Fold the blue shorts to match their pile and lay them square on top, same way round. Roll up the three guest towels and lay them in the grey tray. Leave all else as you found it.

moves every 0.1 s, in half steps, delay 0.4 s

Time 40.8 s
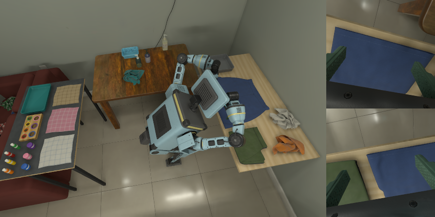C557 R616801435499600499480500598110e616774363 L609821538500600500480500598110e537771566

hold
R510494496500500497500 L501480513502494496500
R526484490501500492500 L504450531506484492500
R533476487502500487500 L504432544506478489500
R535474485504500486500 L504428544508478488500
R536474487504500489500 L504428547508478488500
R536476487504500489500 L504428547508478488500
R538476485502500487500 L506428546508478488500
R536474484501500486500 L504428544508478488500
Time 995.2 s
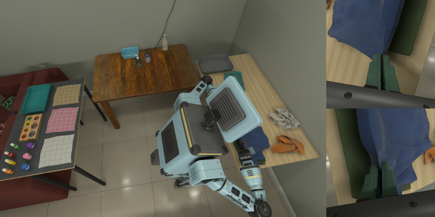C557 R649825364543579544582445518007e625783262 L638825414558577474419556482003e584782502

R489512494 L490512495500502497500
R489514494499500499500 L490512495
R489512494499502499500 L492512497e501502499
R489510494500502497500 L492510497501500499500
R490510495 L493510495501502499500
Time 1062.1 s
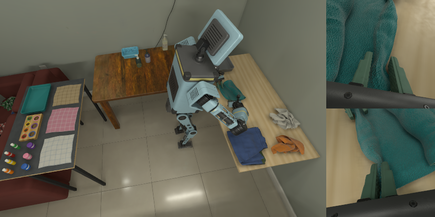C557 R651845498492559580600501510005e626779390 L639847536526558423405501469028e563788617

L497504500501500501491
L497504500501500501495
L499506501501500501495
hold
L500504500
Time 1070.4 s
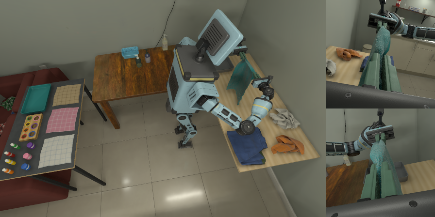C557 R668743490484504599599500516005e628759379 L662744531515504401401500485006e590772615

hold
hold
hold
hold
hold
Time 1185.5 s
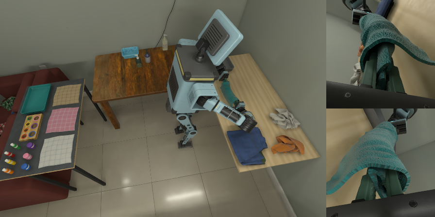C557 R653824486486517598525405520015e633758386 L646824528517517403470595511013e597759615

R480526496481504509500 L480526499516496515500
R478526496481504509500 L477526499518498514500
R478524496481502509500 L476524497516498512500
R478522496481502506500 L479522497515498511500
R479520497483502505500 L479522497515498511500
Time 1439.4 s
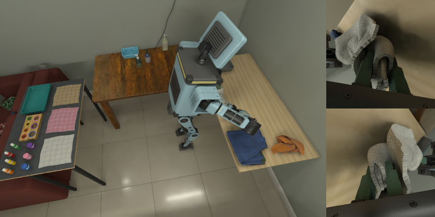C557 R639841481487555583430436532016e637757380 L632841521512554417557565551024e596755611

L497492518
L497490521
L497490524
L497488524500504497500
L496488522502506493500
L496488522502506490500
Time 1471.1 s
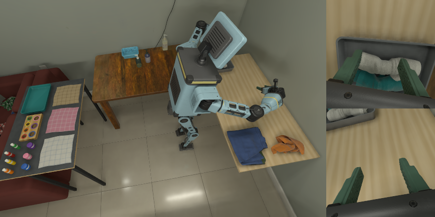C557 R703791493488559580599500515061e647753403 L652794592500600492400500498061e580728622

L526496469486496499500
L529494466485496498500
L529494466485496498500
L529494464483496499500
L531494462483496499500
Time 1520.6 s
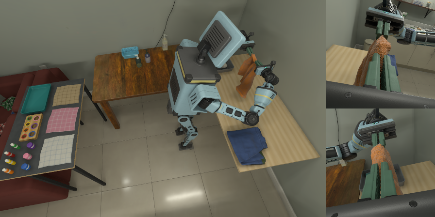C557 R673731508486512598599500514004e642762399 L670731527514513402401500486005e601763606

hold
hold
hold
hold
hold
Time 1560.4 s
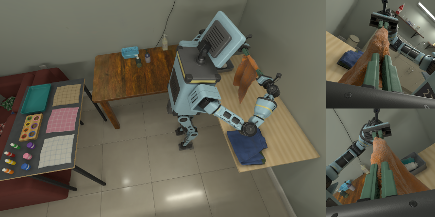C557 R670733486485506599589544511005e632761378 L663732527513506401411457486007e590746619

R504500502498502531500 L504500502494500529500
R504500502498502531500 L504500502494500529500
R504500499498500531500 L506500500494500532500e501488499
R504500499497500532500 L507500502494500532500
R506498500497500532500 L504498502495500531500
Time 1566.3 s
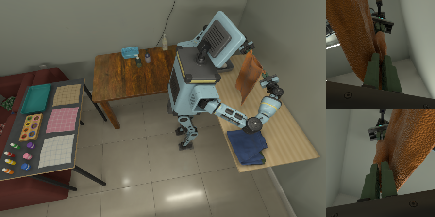C557 R680735487486495599414550490005e635748377 L674735529514495401585450515007e596734615

R508504501497498521500 L508506501494502521500
R508504501497498524500 L508506501496502522500
R508504501498498525500 L507506502497502524500
R507506502498498525500 L508506503496502525500
R510508502498498525500 L510508502494502527500
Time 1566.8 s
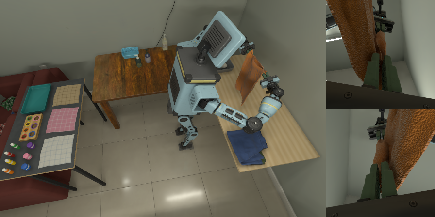C557 R681736487485494599408538489005e635748378 L675736529514494401591462515007e597734614

R510508502497498527500 L510508502494502527500
R511508501498498528500 L510508502495502528500
R511506501498498528500 L510508502495502528500
R511510501497498530500 L510510502494502529500
R510510502498498531500 L510510502494502529500
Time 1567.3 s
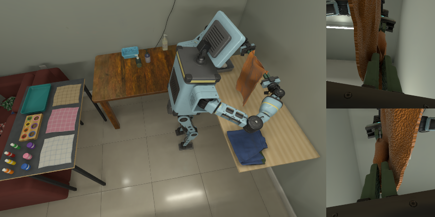C557 R684738488485493599402516486005e636748379 L677738529513493401598485514007e599734613

R511510501498498531500 L511510501494502532500
R511510501498498531500 L513510502494502532500
R511510501497498532500 L513512502494502532500
R511510501498498534500 L510512502494502532500
R511512501497498532500 L510512502495502531500
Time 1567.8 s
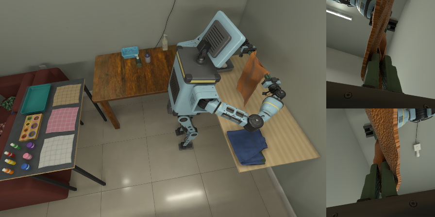C557 R687740488485491599402488484005e637747381 L680740530513491401598512512007e601734611

R513512502497496532500 L513512502495502531500e512492489
R513512502497496532500 L513512502495504531500
R511514501495498534500 L513514502497504532500
R511512501495498531500 L511514501497502532500
R511514501495496531500 L510512502497502532500
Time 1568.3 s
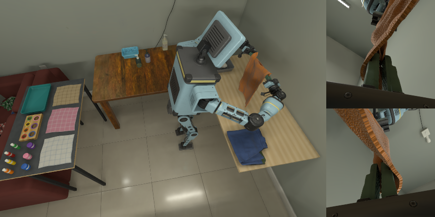C557 R690743488486490599411458483005e639747383 L683744530514490402590542508007e604735609

R510514502495496531500e506490510 L510514502497502532500
R511514501495498531500 L510514502495502531500
R511514501495498531500 L510514502495504531500
R511514501497498530500 L510516502497504530500
R510512502495498528500 L511514501497502527500
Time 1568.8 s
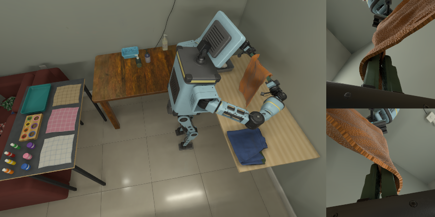C557 R693747489486490598428433483005e640747386 L687747531514490401573568504007e607734606

R510514502495496528500 L510514502497502527500
R508514501497496527500 L508512501497502527500
R508514501496498525500 L508512501497502527500
R508512501496498522500 L507512502497502524500
R508512501497498521500 L507512502497502521500
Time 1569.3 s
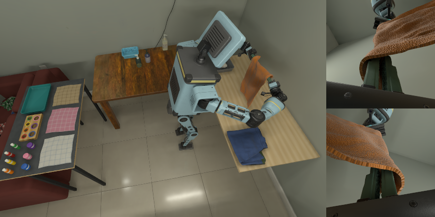C557 R696751489487491599450414485005e642745389 L690751531514491401552586499007e610734603

R507512502497498521500 L508512501497502521500
R507512502497498521500 L507512502497502521500
R506510500496498520500 L507512502499502520500
R506508500496498517500 L506510500499502517500
R503504500499500511500 L503504500498500510500
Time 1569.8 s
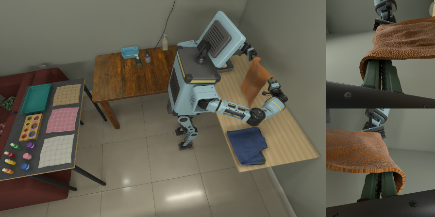C557 R698754490486491599472405487005e643745392 L692755531514491401530595496007e612735600

hold
hold
hold
L500500500
hold
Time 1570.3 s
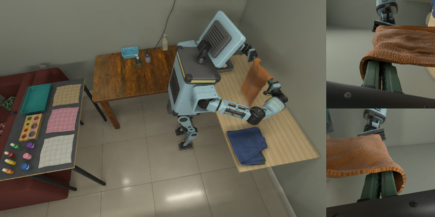C557 R700757490486491599487401489005e644746394 L694757532514491401515599494007e614737598

hold
hold
hold
hold
hold
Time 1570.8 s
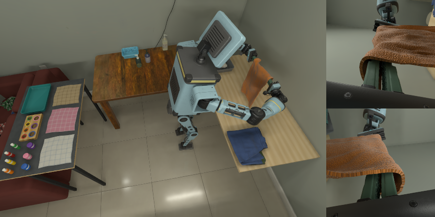C557 R700757490486491599488401489005e644746394 L694757532514491401515599493007e614737598

hold
hold
hold
hold
hold
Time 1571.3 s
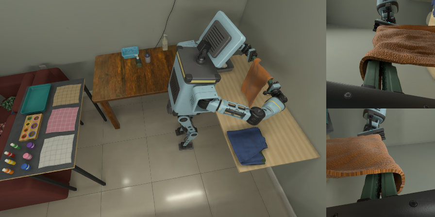C557 R700757490486491599488401489005e644746394 L693757532514491401515599493007e614737598

hold
hold
hold
hold
hold
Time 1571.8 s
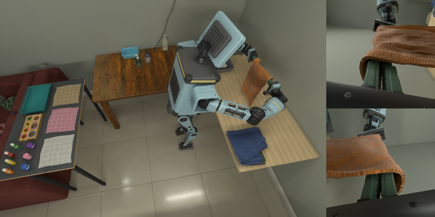C557 R700757490486491599488401489005e644746394 L693757532514491401515599493007e614737598

hold
hold
R499510499499500501500 L497510500500502503500
R497520500498498504500 L496520498500502506500
R496526498498498507500 L496526498501500507500e501502499
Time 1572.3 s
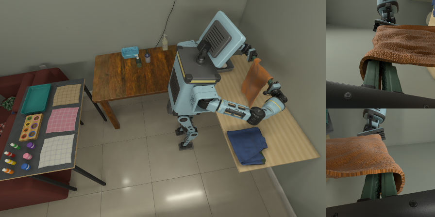C557 R700757490486491599488401489005e644746394 L693757532514491401515599493007e614737598

R493526498498500507500 L494524500501500507500
R490526498495500507500 L490524498501500507500
R490526498497500508500 L489526499499500508500
R487524498498498510500 L486526499501502510500
R485526498496498511500 L485526498501502513500
R480524499496500511500 L482524497499500514500
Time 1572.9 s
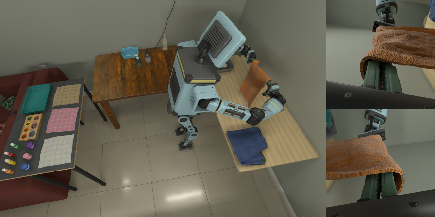C557 R698762490486492599491401491005e643748394 L692762531514492401511599494007e614738598

R476524497498500513500 L476524497499500514500
R475524496496498514500 L473524497501502513500
R473524497496498514500 L473524497499502514500
R472526495496500514500 L473524497499500514500
R472526495496500514500 L470526497499500514500
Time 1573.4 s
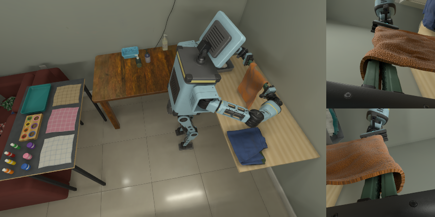C557 R695769489486494599500400494005e642750391 L688769531514494401500600494007e612740600

R472526495496498514500 L469526495499502514500
R472528495498498513500 L470528497499502514500
R470528497499500514500 L472528495499500514500
R470528497498500515500 L472528495499500514500
R469528495496498514500 L470528497499502514500
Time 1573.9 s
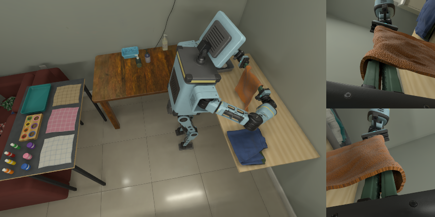C557 R687776488486495599513401497005e639752386 L681776530514495401488599493007e609741604

R469528495496498514500 L468528497499502514500e493502507
R469530495496500514500 L468528497498500515500e491502508
R469528495498500515500 L469528495499500514500
R469530495498498515500 L468532497500502516500
R469530495496498514500 L468530497499502517500
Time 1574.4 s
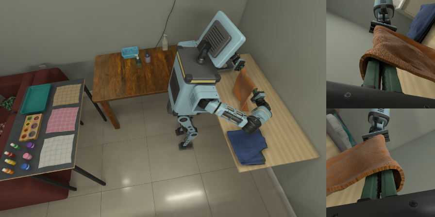C557 R679783487486496599526404500005e637754382 L673783529514495401475596492007e606743607

R469532495495500515500e494502490 L469532495499500517500
R469534495495500515500e494502490 L469532495502500517500
R469532495493500514500 L469532495503500516500
R469532495492500515500 L470532497503500516500
R470534497493500517500e496500496 L469534498503500519500
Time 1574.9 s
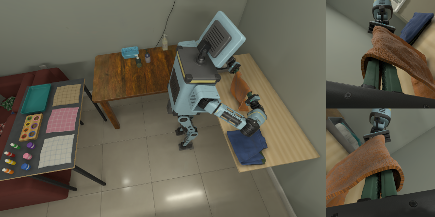C557 R670792485486497599539408503005e634757378 L664792527514496401461592491007e603744609

R470534497493500517500e500496500 L468534497503500519500
R470534497492500515500e499496499 L469534495503500516500
R470534497492500515500e497502497 L472532495503500516500
R469534495493500517500 L470534497502500517500
R469532495493500517500 L470534497502500517500
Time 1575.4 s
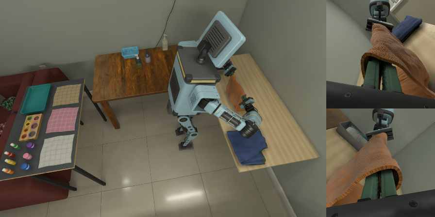C557 R661801484486501599552415508004e632758376 L655801526514501401447584493007e601746611

R470532497492500515500 L470532497503500516500
R473532497491500514500 L470532497506500516500
R472534495489502512500 L470532497509498516500
R470534497487502512500 L469532495510498515500
R469532495487502512500 L470532497510498515500
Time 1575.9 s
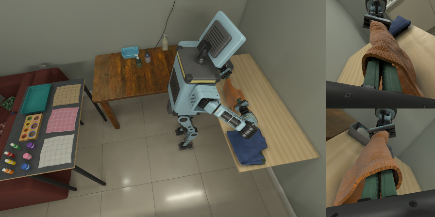C557 R653810483486506599564425513004e631759375 L647810525514505401434575495007e600749611

R472530495487502512500 L472532495510498515500
R475532496485502510500 L473532497510498515500
R475532496487502509500 L473532497510498515500
R476530497488502511500 L476530497509498513500
R477530499488502511500 L478528496509498513500
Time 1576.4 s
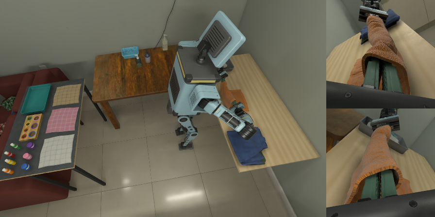C557 R645819482486515598573435520004e630760374 L639819524514515402424565499007e598750612

R480528499485502508500 L480528496511498512500
R485528498484502506500 L483528496514498509500
R486528499484502503500 L485528498514498507500
R486528499483502502500 L489528499515500505500
R489526499483502502500 L489528499517500507500
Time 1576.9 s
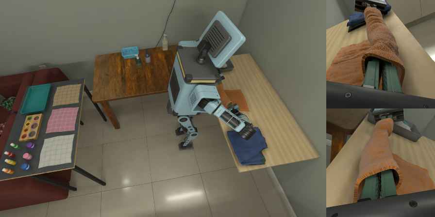C557 R638828481486525596579445526004e630761374 L632827523513525404416555503007e598751612

R490526498484500500500 L490526498515498505500
R492524499484500500500 L490524498515498505500
R492524499486502502500 L490524498515500505500
R492522499487502501500e510494515 L493522498514500504500
R492520499487500501500 L494520500511500504500
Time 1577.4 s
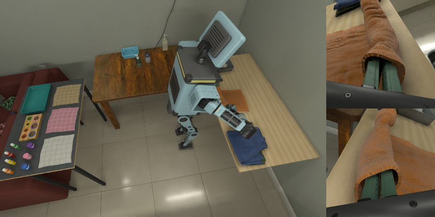C557 R634835480487539591582452532004e631760375 L628835522512539409413548509007e599751612

R497512500 L497510500
hold
L500500500
L500500500
R500500500500500500510
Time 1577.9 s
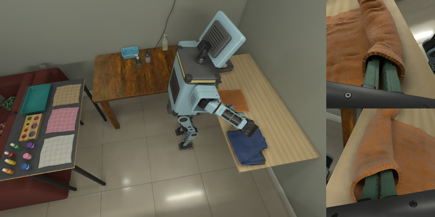C557 R632842480488551585582456537004e634758379 L625841522511551415411543514007e601751610

R500500500500500500508
hold
hold
hold
hold
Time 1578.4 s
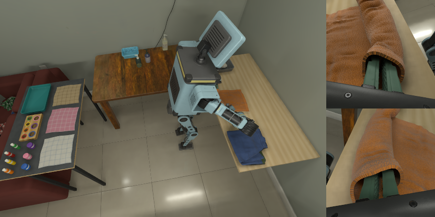C557 R632842480488552585582457538014e634759379 L625842522511551415411543514007e601751610

hold
R500496494
R501494489
R502494485e503484495
R503492482e503480495
R503490479
R504488478
R503490476500496494500
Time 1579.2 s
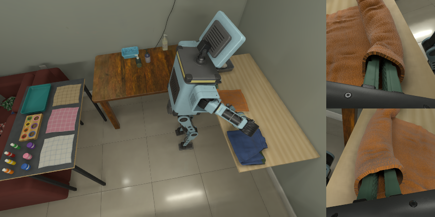C557 R632842479488552585582457538012e634757378 L625842522511551415411543514007e601751610

R504488475501494489500
R503488473502492487500
R503490473502492487500
R503490476502492487500
R503490479501492489500
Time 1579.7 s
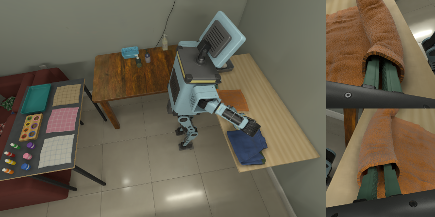C557 R633839473488552585581455539012e633752376 L625842522511551415411543514007e601751610

R501490480501494489500
R503490482502494490500
R501494483502494493500
R504494486500496494500
R502496493499498496500
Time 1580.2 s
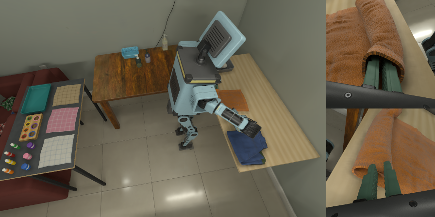C557 R634836466488552585572446543012e631747371 L625842522511551415411543514007e601751610

hold
hold
hold
R501500499505478463507
R501500499510456427513
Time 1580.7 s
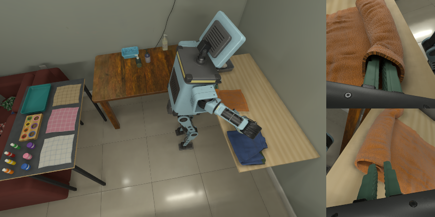C557 R634834462488552585566440546012e629745369 L625842522511551415411543514007e601751610

R499502499512448414500
R500500500511448413506
R500500500511448413500
R500500500510448414507
R500500500510448414500
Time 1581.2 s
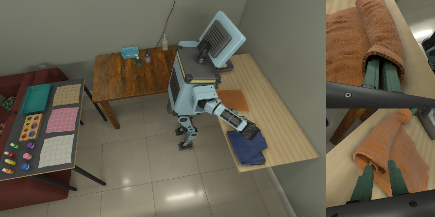C557 R634834462488551585530420552025e627746367 L625842522511551415411543514007e601751610

R500500500511448416506
R500500497511448413500
R500500497511448413507
R500500500511448416500
R500500500511448416506
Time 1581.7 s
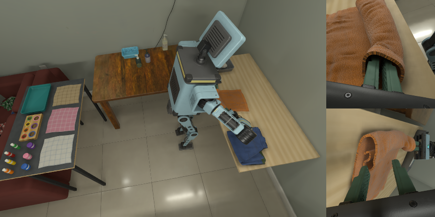C557 R634834462488552585438429535044e623751363 L625842522511551415411543514007e601751610

R500500500510448414500
R500500500511448413506
R500500500512448414500
R501502499511448416507
R500500500510448414500
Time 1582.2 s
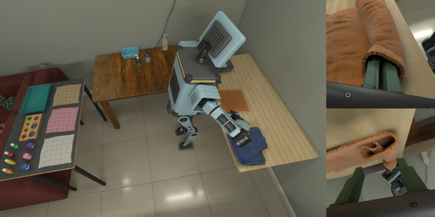C557 R634834462488552585401500486058e617757360 L625842522511551415411543514007e601751610

R500500500511448413506
R500500500512448414500
R500500500511448416507
R500500500510448414500
R500500500511446413506
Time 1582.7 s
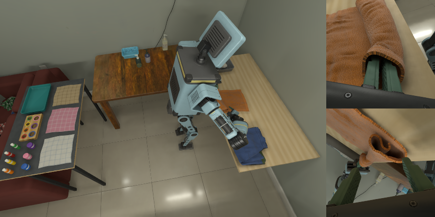C557 R634834462488552585450571450076e613762358 L625842522511551415411543514007e601751610

R500500500512446414500
R499500499512448414507
R500500500511448413500
R500500500509452420500
R500500500506470452500
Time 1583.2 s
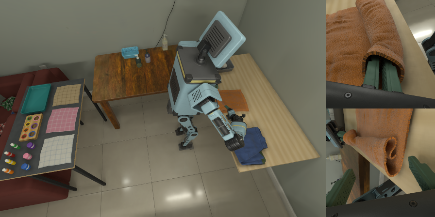C557 R634834462487552585551576461090e607768357 L625842522511551415411543514007e601751610

R500500500502490485500
hold
hold
R498500507502498496500
R498502513501494492500e510500505
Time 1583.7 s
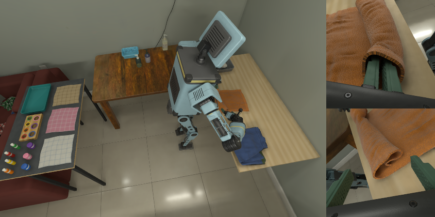C557 R634834462488552585592537490097e604771356 L625842522511551415411543514007e601751610

R496502514501492489500
R498500515501492486500
R496502517502490485500
R497504518501490483500
R496506520501490483500
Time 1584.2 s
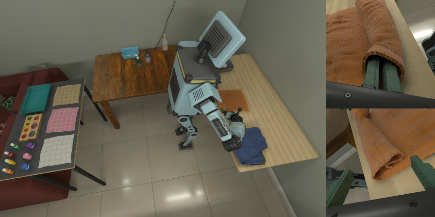C557 R634834464488552585595532494097e606771357 L625842522511551415411543514007e601751610

R496504520501488483500
R496506520501488480500
R497506521501488480500
R496508520503488482500
R497510518501490483500
